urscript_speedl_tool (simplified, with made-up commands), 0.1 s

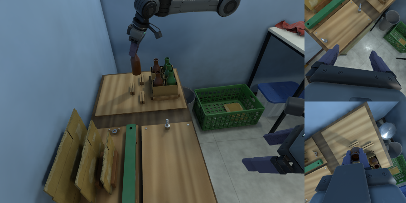R -114 373 747, -36 93 9, 23 0 97, 25. L 233 379 215, -39 83 40, 77 5 64, 94. Base. Camera 593, -5 68 73, 100 7 0

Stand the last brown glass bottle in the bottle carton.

right: speedl(in_tool([-0.213, 0.049, -0.071, 0.02, 0.02, -0.04]), a=5)
right: rq_move(254)
left: speedl(in_tool([0.000, 0.000, 0.000, 0.00, 0.00, 0.00]), a=5)
left: rq_move(0)
set_base([0.000, 0.000, 0.00])
